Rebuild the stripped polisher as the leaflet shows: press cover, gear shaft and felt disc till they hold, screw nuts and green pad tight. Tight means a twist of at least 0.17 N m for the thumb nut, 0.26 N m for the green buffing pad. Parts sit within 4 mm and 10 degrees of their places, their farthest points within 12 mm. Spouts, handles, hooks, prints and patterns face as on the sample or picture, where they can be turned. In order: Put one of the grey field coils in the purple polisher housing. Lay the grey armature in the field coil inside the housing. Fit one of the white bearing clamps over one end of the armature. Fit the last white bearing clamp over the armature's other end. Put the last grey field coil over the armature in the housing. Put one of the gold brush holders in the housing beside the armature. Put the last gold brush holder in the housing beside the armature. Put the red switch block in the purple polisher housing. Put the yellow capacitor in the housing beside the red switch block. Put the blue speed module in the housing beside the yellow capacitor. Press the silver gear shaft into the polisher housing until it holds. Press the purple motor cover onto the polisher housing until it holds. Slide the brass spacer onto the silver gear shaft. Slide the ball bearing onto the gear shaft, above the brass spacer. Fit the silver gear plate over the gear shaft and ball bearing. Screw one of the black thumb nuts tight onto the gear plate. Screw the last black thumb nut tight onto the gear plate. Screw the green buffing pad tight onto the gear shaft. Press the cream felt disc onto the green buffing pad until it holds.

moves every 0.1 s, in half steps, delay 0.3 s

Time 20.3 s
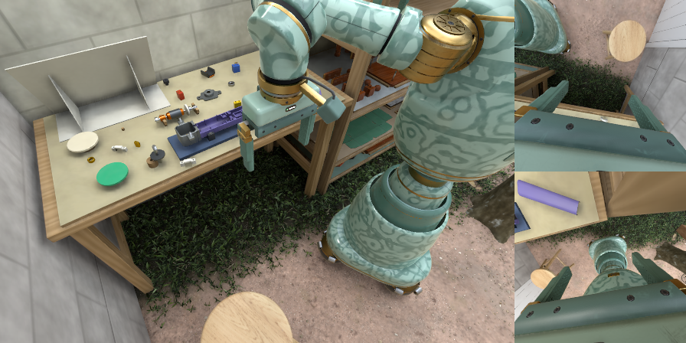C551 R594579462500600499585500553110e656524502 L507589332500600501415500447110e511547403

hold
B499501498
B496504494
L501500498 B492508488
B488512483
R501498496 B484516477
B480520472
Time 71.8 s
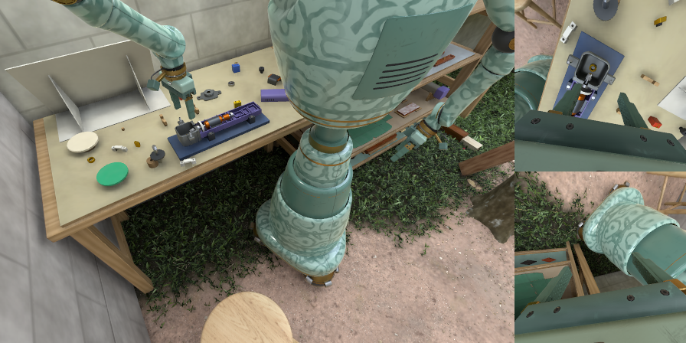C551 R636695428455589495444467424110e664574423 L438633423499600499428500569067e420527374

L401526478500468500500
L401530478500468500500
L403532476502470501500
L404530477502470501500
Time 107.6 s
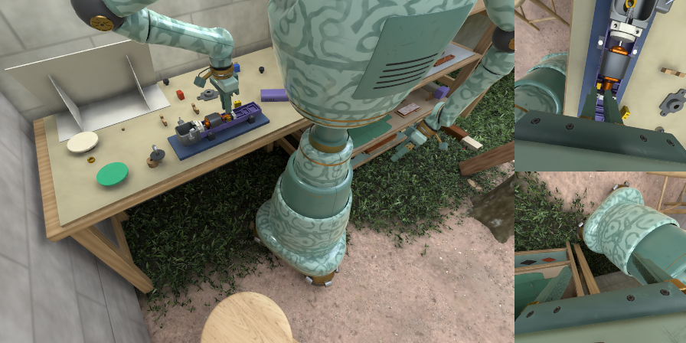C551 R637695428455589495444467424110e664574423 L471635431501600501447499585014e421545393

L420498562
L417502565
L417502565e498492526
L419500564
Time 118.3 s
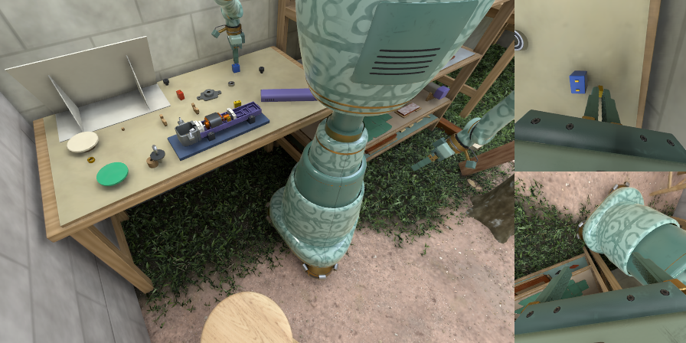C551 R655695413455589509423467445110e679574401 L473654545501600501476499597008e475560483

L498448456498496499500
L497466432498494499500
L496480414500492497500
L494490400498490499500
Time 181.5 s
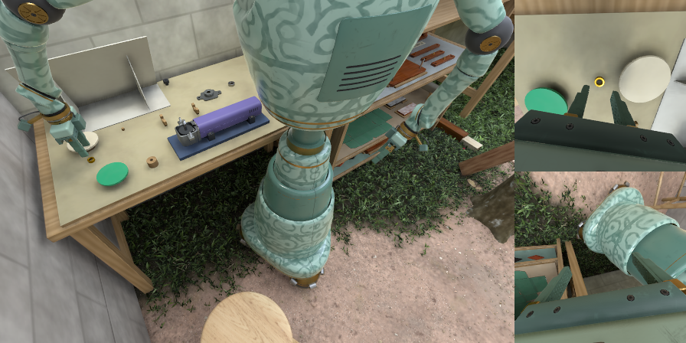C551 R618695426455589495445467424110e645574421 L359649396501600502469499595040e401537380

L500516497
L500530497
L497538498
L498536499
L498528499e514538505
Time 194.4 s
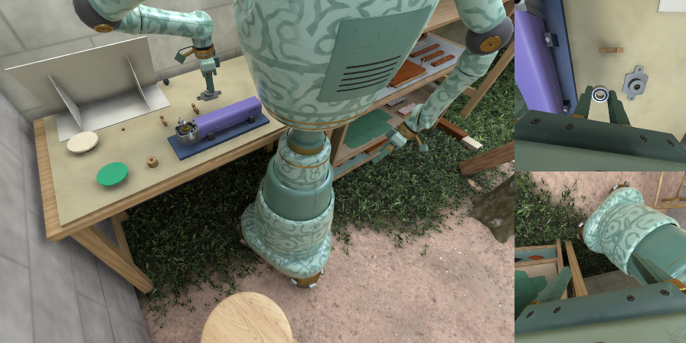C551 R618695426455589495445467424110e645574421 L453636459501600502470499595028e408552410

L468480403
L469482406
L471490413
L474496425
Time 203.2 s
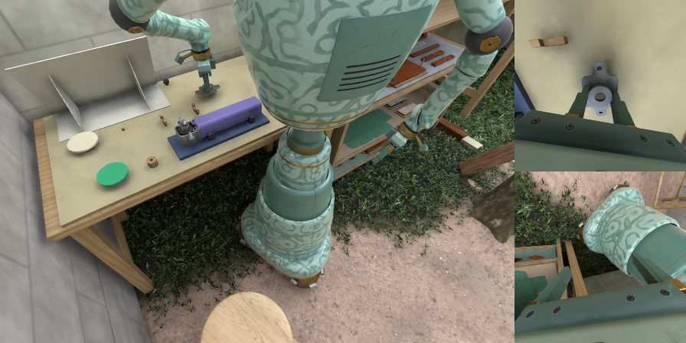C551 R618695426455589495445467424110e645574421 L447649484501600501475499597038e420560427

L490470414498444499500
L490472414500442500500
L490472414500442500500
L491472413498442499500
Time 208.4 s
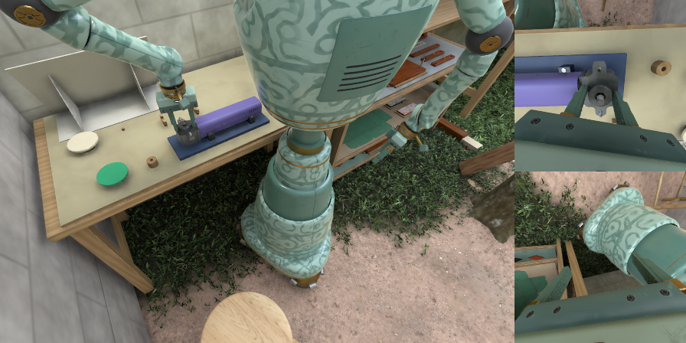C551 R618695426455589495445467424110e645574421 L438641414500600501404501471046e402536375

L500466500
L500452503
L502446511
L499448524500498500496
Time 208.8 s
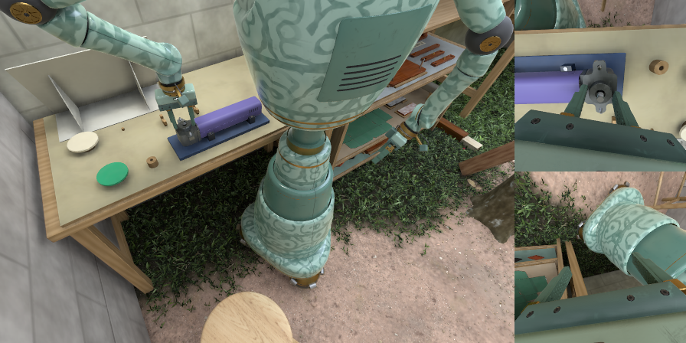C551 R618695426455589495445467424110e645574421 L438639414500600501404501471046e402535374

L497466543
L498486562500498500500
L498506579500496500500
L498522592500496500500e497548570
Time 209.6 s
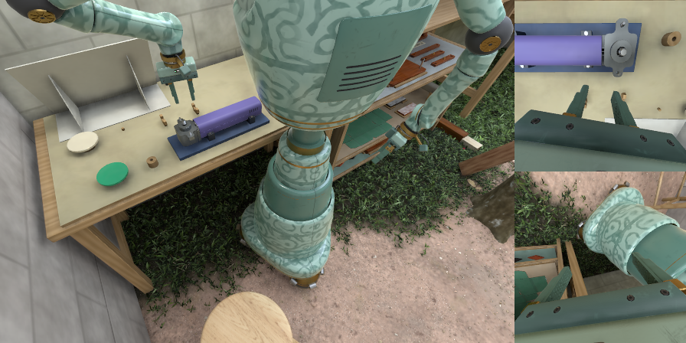C551 R618695426455589495445467424110e645574421 L438628433500600501405501468042e401537382

L497528596502496501500
L497528596502496501500
L497526596502496501500
L497526593502496501500
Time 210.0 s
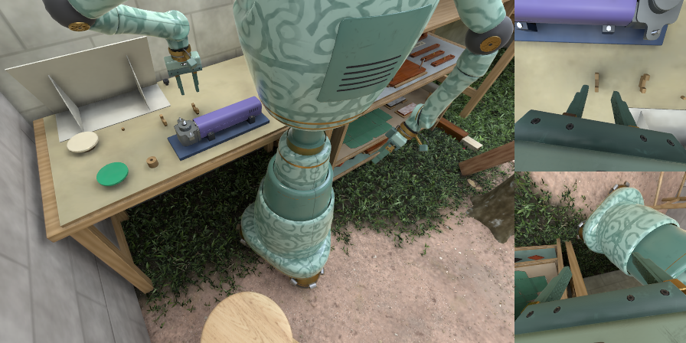C551 R618695426455589495445467424110e645574421 L437635457500600501406501465042e404547399

L498524582502496501500
L497518566
L497512543502498501500
L499508524
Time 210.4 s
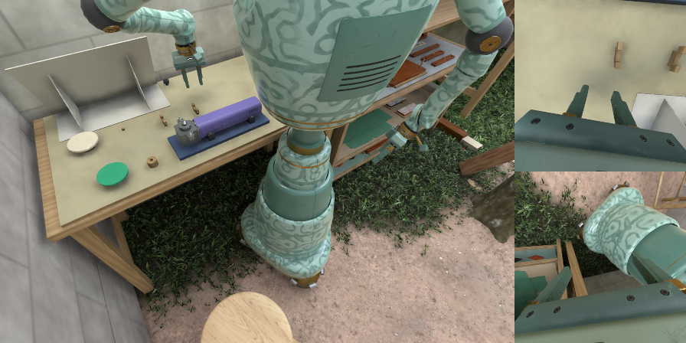C551 R618695426455589495445467424110e645574421 L436641476500600500408501462042e411555415

L499502512
hold
L498500499
hold
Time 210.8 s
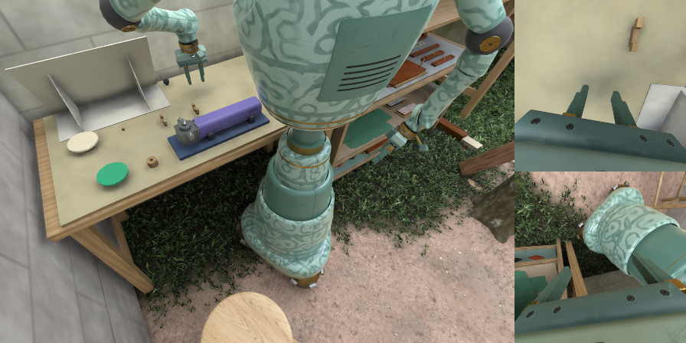C551 R618695426455589495445467424110e645574421 L436644487500600501408500460042e416558424

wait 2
B500500497
B500500488
B500500475
B500500462
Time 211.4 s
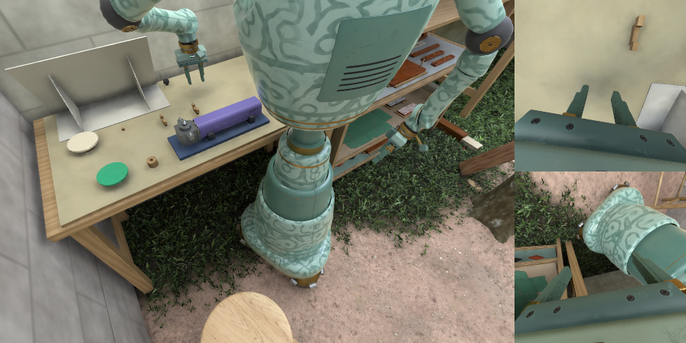C551 R618695426455589495445467424110e645574421 L436644487500600501408500460042e416558424

B500500450
B499500441
B499500434
B500500429
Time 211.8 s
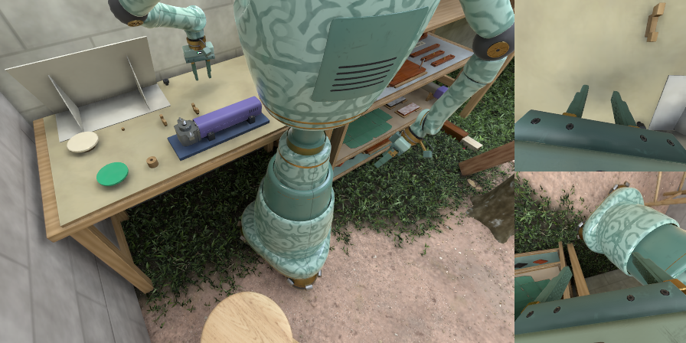C551 R619695418454589499438467429110e646574413 L444644496500600501405500469042e418558433

B500500426
B500500427
B500500430
B499500434
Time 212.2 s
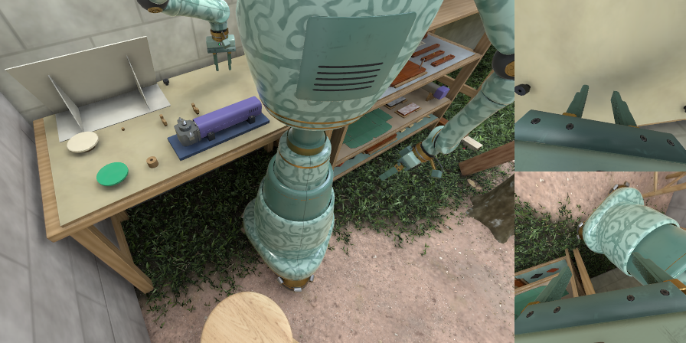C551 R621695400455589508425467443110e645574391 L465644513500600501401500489042e426558455

B499500442
B500500452
B500500463
B500500476
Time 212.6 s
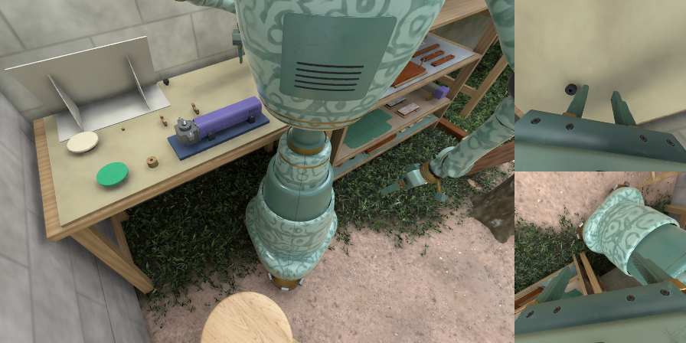C551 R619695385457589517415467459110e640574368 L487644524500600501400500508042e440558478

B500500489
hold
hold
hold
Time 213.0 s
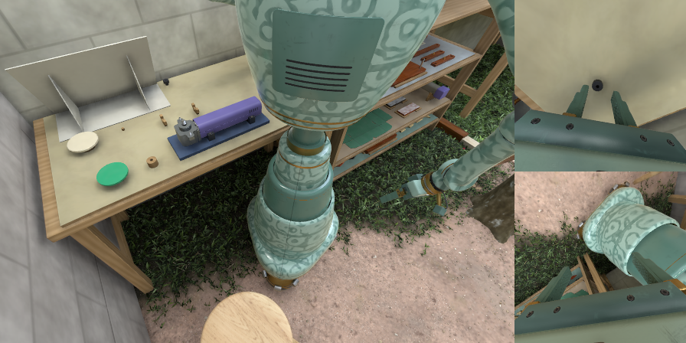C551 R616695375460589522411467469110e635574356 L502644529500600501402500520042e449558489

hold
L502508501
L502518501500502500500
L502530504
L504538505500502500500
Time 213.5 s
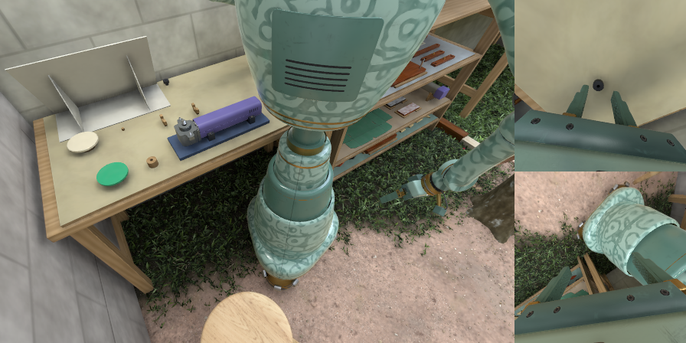C551 R616695375460589522411467469110e635574355 L502644529501600501402500520042e450558489

L504536505
L505530504500502500500
L502518501
L502508501
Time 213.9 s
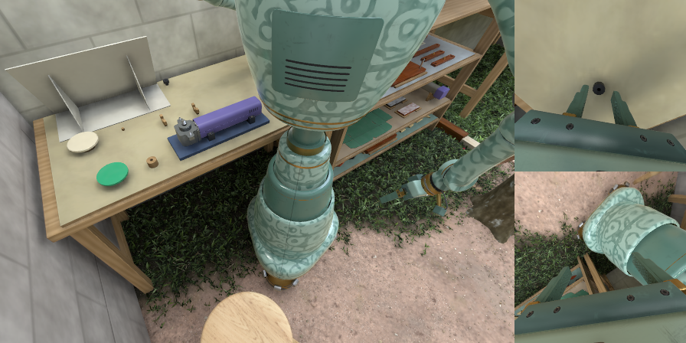C551 R616695375460589522411467469110e635574355 L502651530500600501402500522042e453561489

L499504502
hold
hold
L500498500501500498475
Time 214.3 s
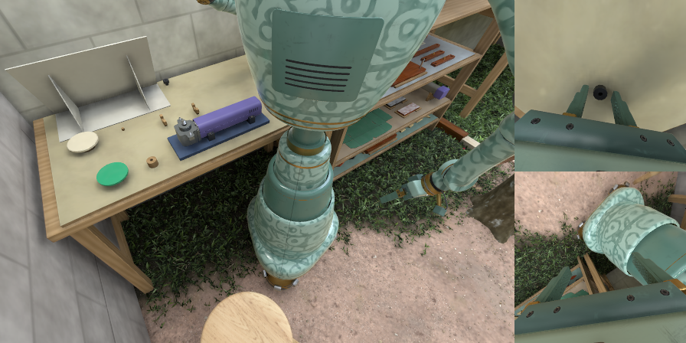C551 R616695375460589522411467469110e635574355 L503655531500600500403500522042e457564488

hold
L498500499500500500500
hold
L501498498
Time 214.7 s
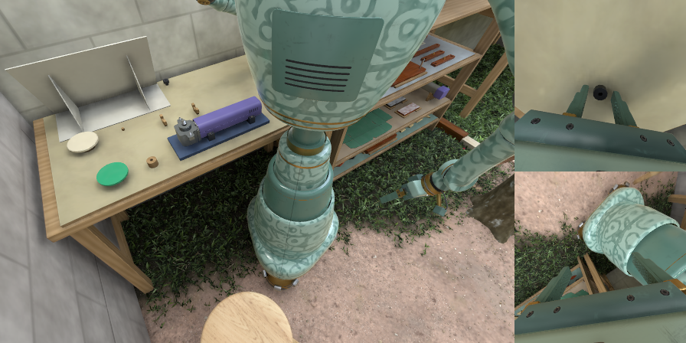C551 R616695375460589522411467469110e635574355 L503655531501600501403501522030e456564488

L501490498500500500492
L500478500
L495464496
L493452490
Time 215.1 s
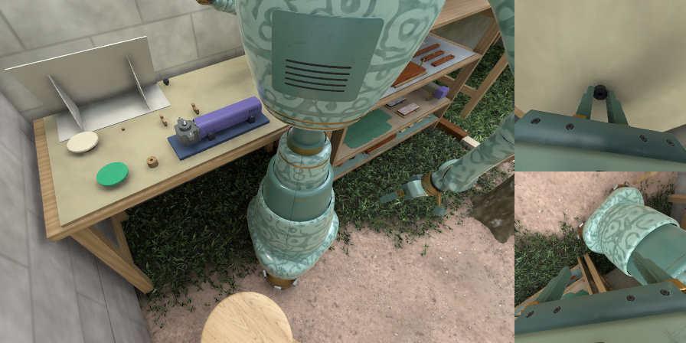C551 R616695375460589522411467469110e635574355 L503655531501600501403501522024e456564488

L482450474
L471456455
L459470436
L449480421
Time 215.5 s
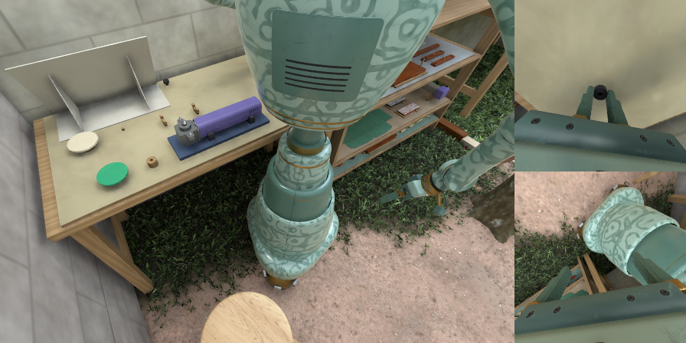C551 R616695375460589522411467469110e635574355 L502646529501600502403500523023e451560488

L446484413
L444486409
L440488407
L441488410
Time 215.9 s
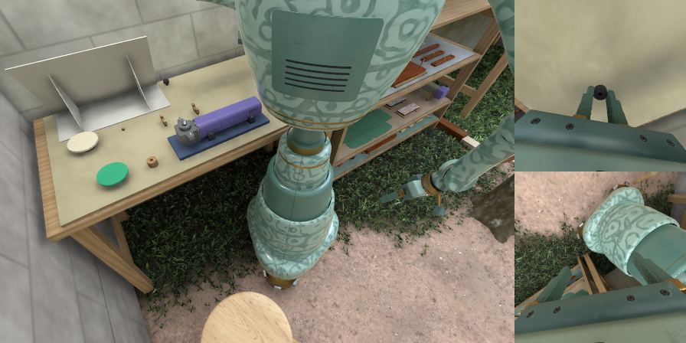C551 R616695375460589522411467469110e635574355 L492640514501600502403500523023e437555483

L442486411
L442486411
L442486411
L442484411
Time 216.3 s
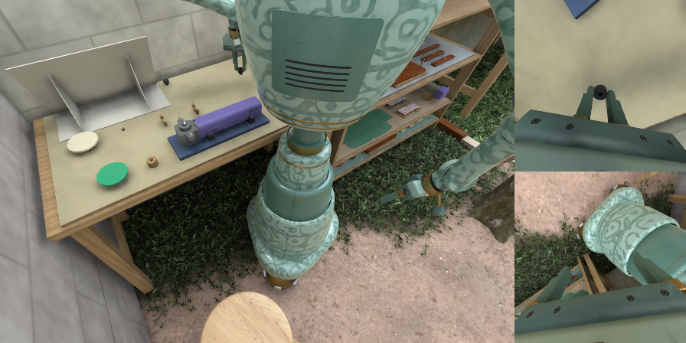C551 R616695375460589522411467469110e635574355 L479637495501600502403500523023e422548472

L442484411
L442486411
L442486411
L442484411
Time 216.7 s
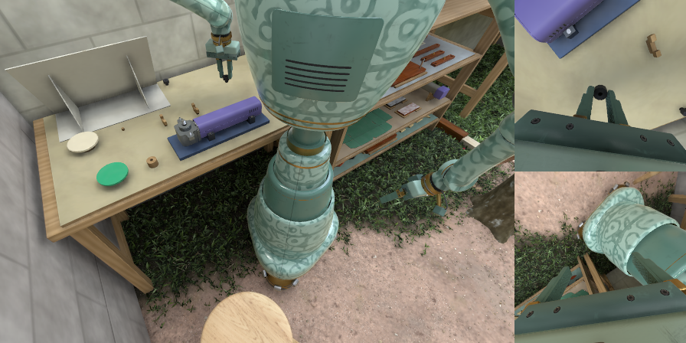C551 R616695375460589522411467469110e635574355 L467633475501600502403500523023e411537460

L442484411
L442484411
L447484412e495448471
L454486412e496460469
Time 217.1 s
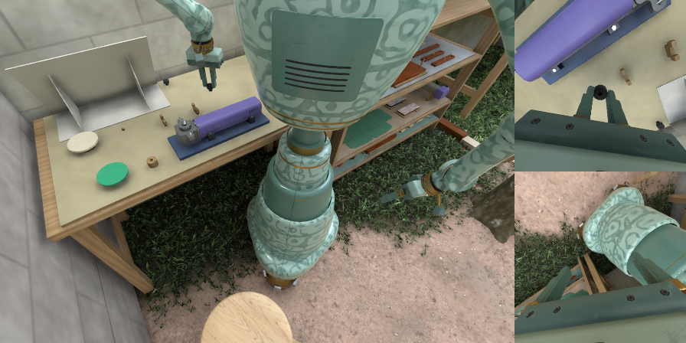C551 R616695375460589522411467469110e635574355 L454630455501600502403500523023e405523450

L466486409
L480488407
L497492405
L509498406e498544516
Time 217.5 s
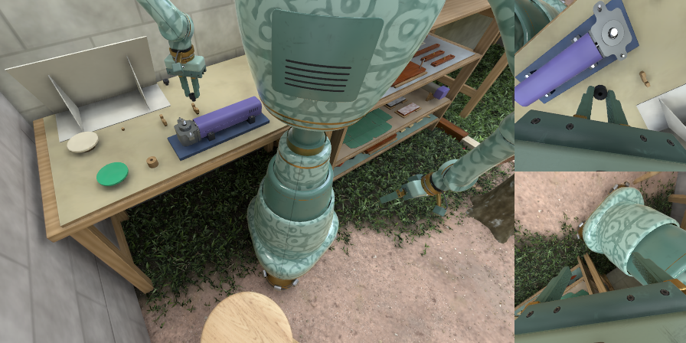C551 R616695375460589522411467469110e635574355 L443627435501600501403500523023e404512443

L512508418e502570527
L512518431
L509524452
L505524474
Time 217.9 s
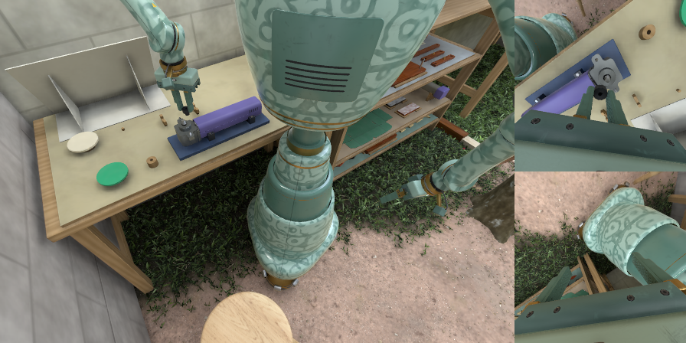C551 R616695374460589522411467469110e635574355 L443626414500600501403500523023e404516443

L501518488
L500510497
L500504500
hold
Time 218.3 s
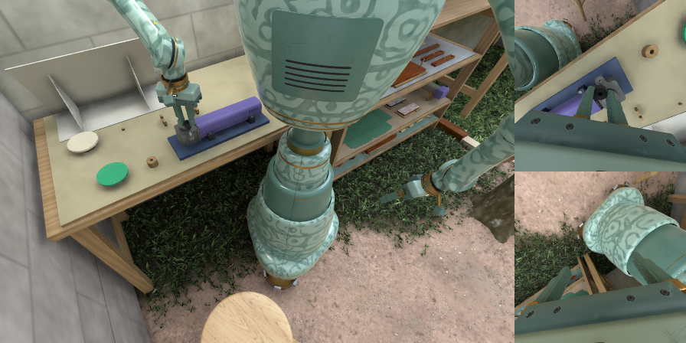C551 R616695374460589522411467469110e635574355 L444631406501600502403500522023e405530445

hold
L500502500
L501504498
L501506498
L500508500
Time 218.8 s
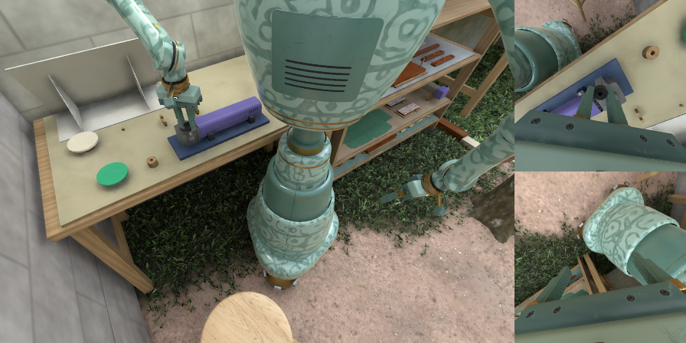C551 R616695375460589522411467469110e635574355 L444632405500600501403500522023e405532445

L500514500
L500520500
L500516500e499508494
L500508500e499502492
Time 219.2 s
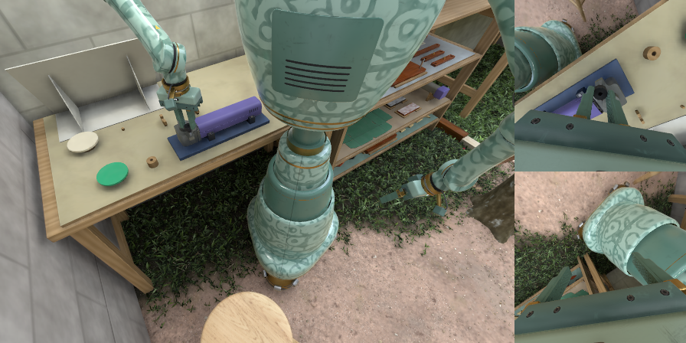C551 R616695375460589522411467469110e635574355 L444633405500600501403500522023e405533446

hold
hold
hold
L500504500500524500500
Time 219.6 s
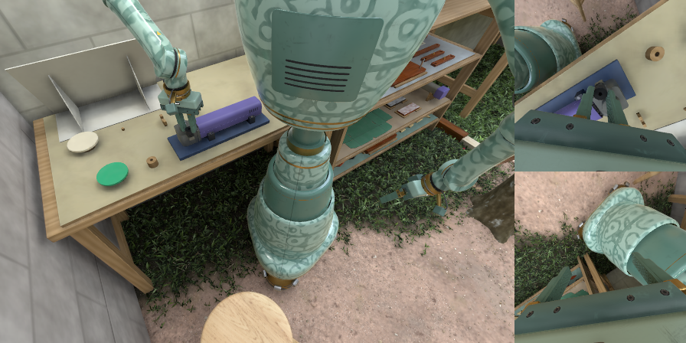C551 R616695374460589522411467469110e635574355 L444637405500600501403500522023e406535445

L500504500500552500500
L500504500500582500500
L499504502499604502500
L499504502499614502500
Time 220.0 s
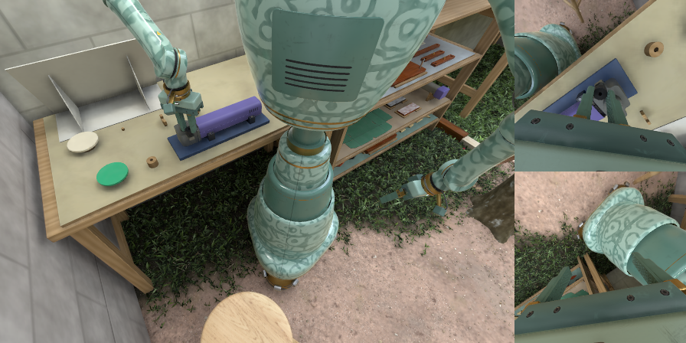C551 R616695375460589522411467469110e635574356 L444637405500600501404500529023e406535445

L499502502500616500500
L499502502500616500500
L499502502502616501500
L499502502502616501500
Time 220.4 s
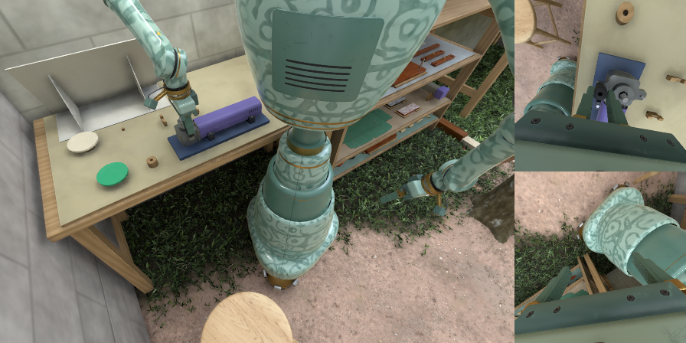C551 R616695374460589522411467469110e635574356 L444637405501600501457500590023e406535445

L499502502500616503500
L499502502502616501500
L499502502500616500500
L500502503500616503500
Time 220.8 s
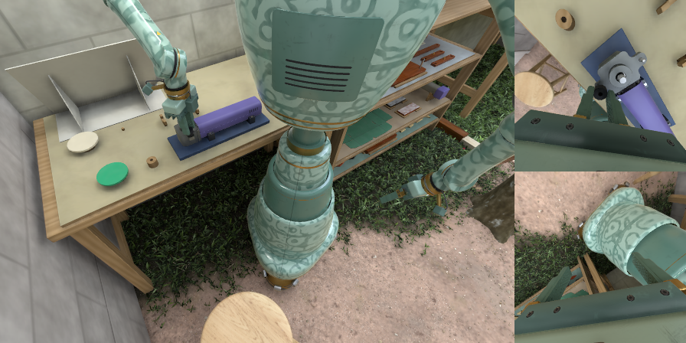C551 R616695375460589522411467469110e635574355 L444637405501600501542499591023e406536445

L500502503502616501500
L500502503500616500500e499498492
L500502503502616501500
L500502503502616501500
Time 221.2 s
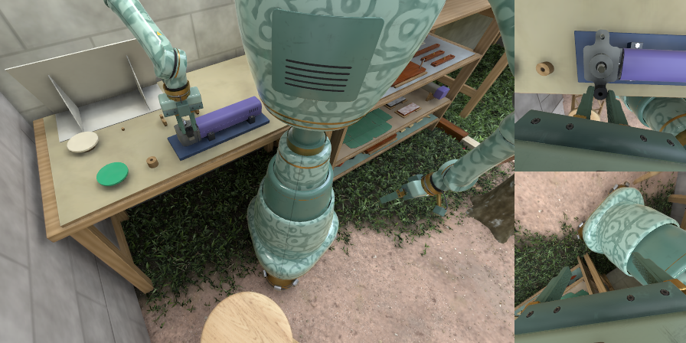C551 R616695374460589522411467469110e635574356 L444637404501600501593499536023e406536446

L500502503500616503500
L500502503502616501500
L500502503502616501500
L500502503502616501500
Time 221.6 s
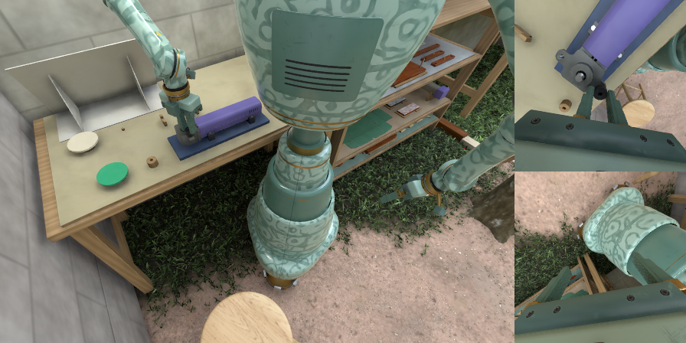C551 R616695375460589522411467469110e635574355 L444637404501600501581500442023e406536445

L500502503502616501500
L500502503502616501500
L500502503502612501500
L502502501502592501500
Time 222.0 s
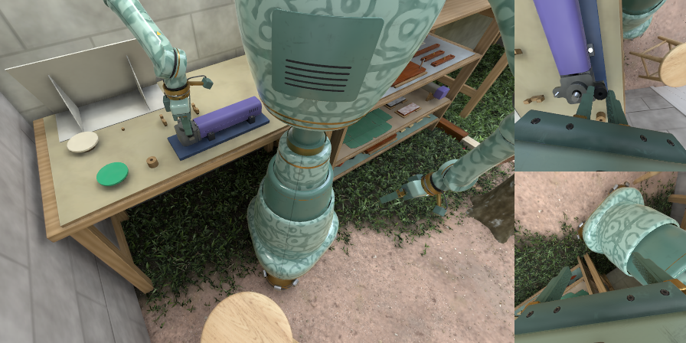C551 R616695375460589522411467469110e635574355 L444637405501600500508500400023e406536446

L502502501500566500500
L502502501500536500500
hold
hold
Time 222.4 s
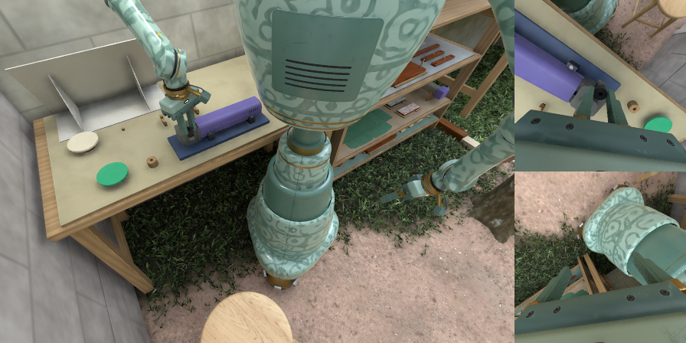C551 R616695375460589522411467469110e635574355 L444637405500600501438501422023e406536446

L502502501500500500510
L502502501500500500508
hold
hold
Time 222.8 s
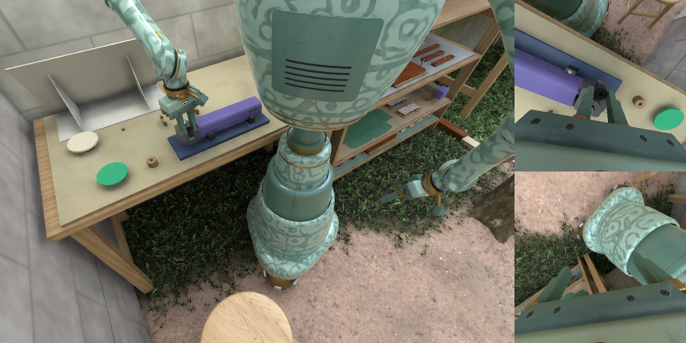C551 R616695375460589522411467469110e635574355 L444637405500600501430501428023e406536446

L500498500500496500500
L500498500501476498500
L500498500501452498500
L500498500500424500500
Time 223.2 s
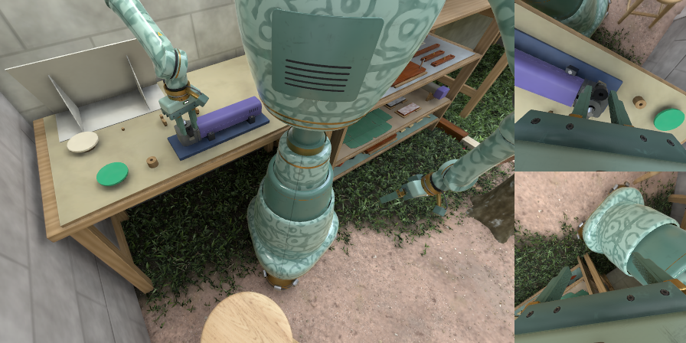C551 R616695375460589522411467469110e635574355 L444637405500600501430501428031e406537446

L500498500500402500500
L498500499500394500500
L500500500500392500500
L500500500500392500500
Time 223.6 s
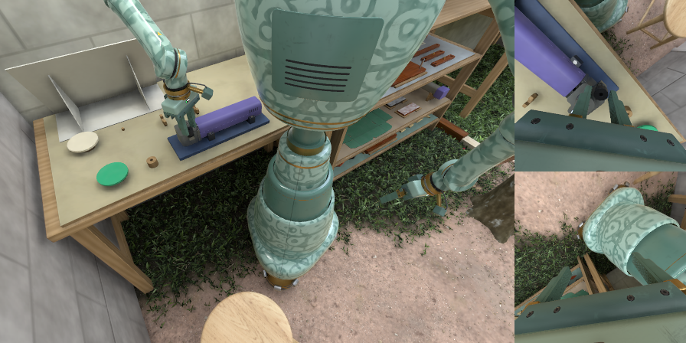C551 R616695374460589522411467469110e635574355 L444637405501600501469501405031e406536446

L500500500501392498500
L500500500501390498500
L500498500500390500500
L500498500500392500500
